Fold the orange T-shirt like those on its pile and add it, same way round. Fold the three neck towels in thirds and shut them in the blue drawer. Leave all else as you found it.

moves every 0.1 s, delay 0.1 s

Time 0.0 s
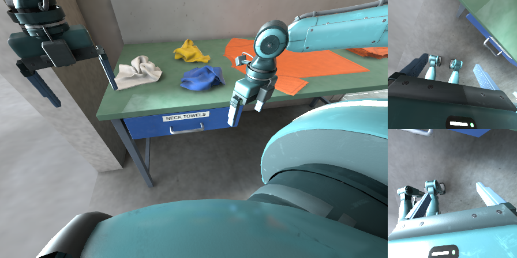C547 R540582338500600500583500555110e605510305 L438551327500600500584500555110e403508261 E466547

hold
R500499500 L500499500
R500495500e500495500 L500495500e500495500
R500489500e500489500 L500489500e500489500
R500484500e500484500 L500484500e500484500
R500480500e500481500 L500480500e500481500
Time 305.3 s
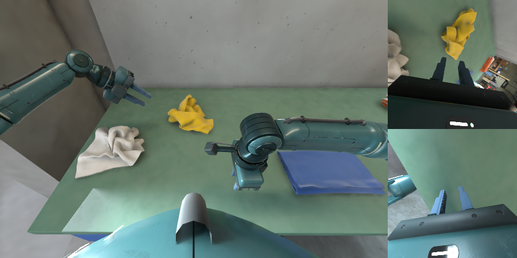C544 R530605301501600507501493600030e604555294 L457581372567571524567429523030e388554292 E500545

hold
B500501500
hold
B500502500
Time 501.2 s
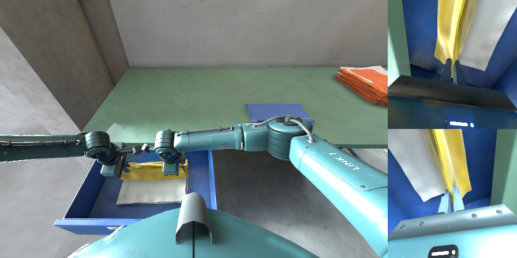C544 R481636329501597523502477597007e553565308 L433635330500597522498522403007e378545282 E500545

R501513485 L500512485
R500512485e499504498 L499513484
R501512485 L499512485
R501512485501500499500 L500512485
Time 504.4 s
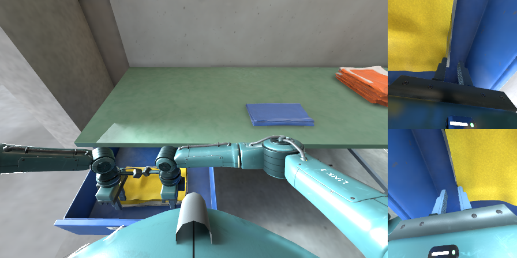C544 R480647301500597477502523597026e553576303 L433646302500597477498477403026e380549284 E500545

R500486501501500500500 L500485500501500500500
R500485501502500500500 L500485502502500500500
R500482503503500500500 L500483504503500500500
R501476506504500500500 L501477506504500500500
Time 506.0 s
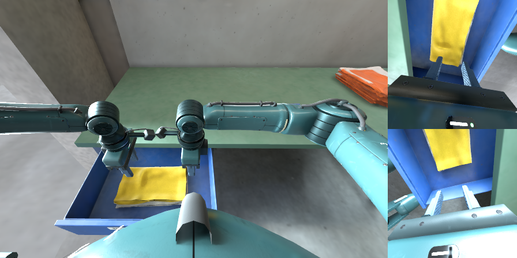C544 R501609318500600505502495600047e577552309 L453608320500600504498504400047e387533292 E500545

R527492518503500499500 L528493519503500500500e525492522
R528493520502500500500 L528493520503500500500
R528494520502500500500 L527495520
R525496518502500500500 L524496518502500500500
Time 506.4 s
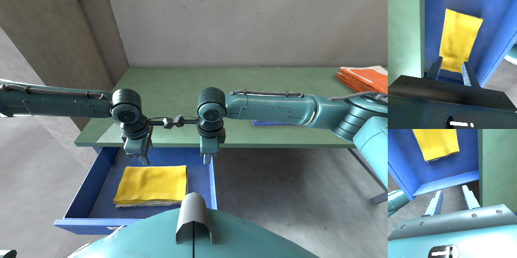C544 R513605326501600509502491600047e588549305 L465604328499600509498509400047e398530301 E500545

R521497516502500500500 L521497516
R518498514 L518498514502500499500
R515499511501500500508 L514499512502500499508
R511499508 L510500509
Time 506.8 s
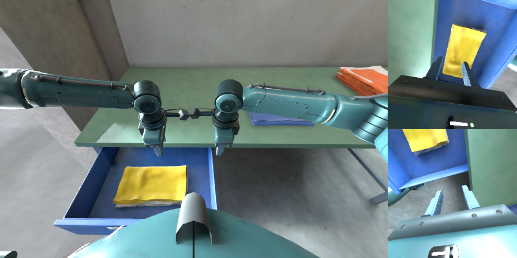C544 R521603332501599511502489599047e592548303 L473603334500599511498511401047e404530305 E500545

R507499506501500500500 L508500506
R503500504
L501500501
hold
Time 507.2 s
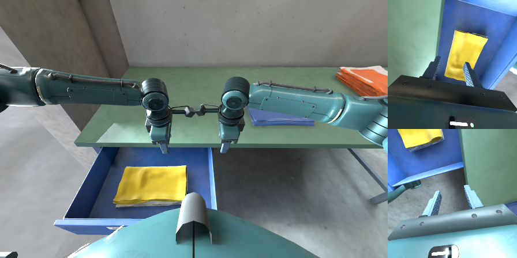C544 R525603335500599512502488599055e595547302 L477603336500599512498512401055e408530306 E500545

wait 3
B500499500
B500497500
B500494500
B500490500
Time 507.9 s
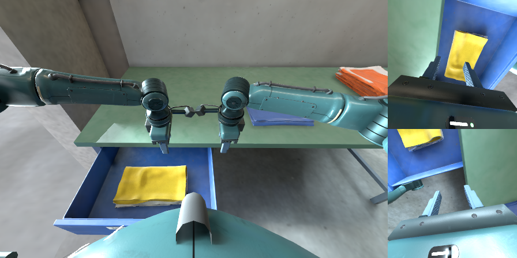C544 R525603335501599512502488599055e595547302 L477603336500599512498512401055e408530306 E500545

B500487500
B500484500
B500481499
B500478499
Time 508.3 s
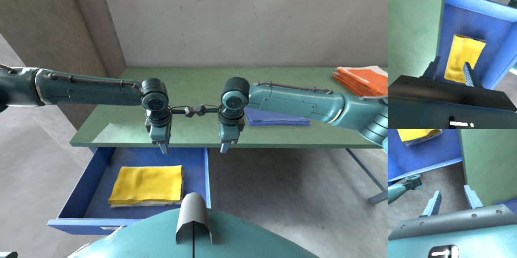C544 R525603335501599512502488599055e595547302 L477603336500599512498512401055e408530306 E500545

B500476499
B500474500
B500471500
B500469500
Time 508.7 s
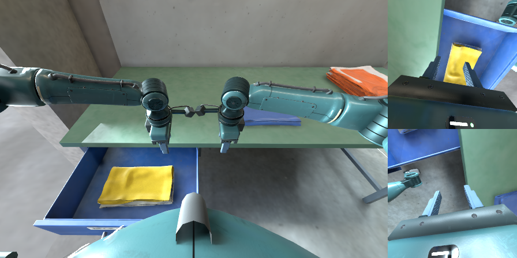C544 R525603335501599512502488599055e595547302 L477603336500599512498512401055e408530306 E500545

B500467499
B500465499
B500464499
B500463499
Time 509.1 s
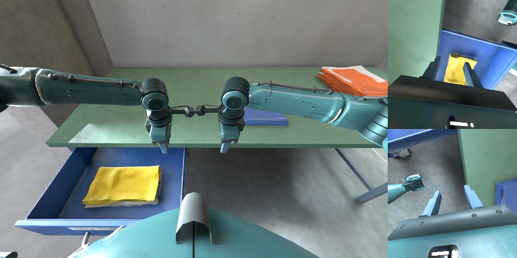C544 R525603335501599512502488599055e597547302 L477603336500599512498512401055e410530306 E500545

B500462499
B500462500
B500461500
B500461499
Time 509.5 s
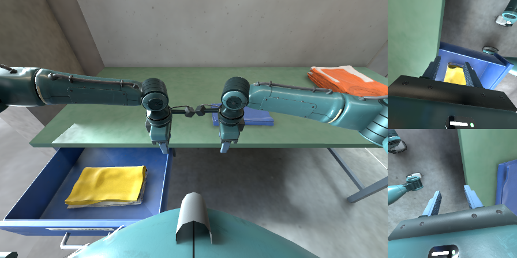C544 R525603335500599512502488599055e597547302 L477603336500599512498512401055e409530306 E500545

B500461499
B500462499
B500463499
B500463499
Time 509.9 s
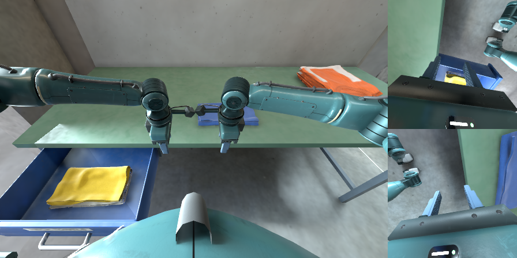C544 R525603335500599512502488599055e595547302 L477603336500599512498512401055e407530306 E500545

B500465499
B500466500
B500468500
B500470499
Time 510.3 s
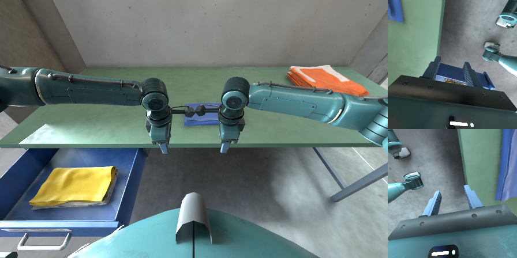C544 R525603335501599512502488599055e595547302 L477603336500599512498512401055e407530306 E500545

B500472499
B501475500
B501477500
R500500500 B500480499
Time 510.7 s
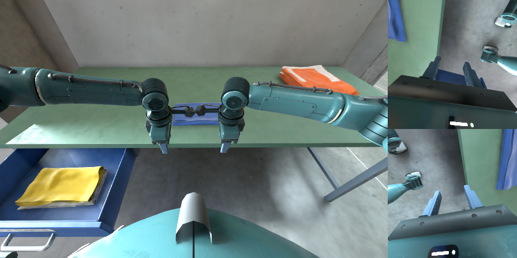C544 R525603335500599512502488599055e595548302 L477603336500599512498512401055e407530306 E500545

B499483499
B500486500
B500489500
B500493500
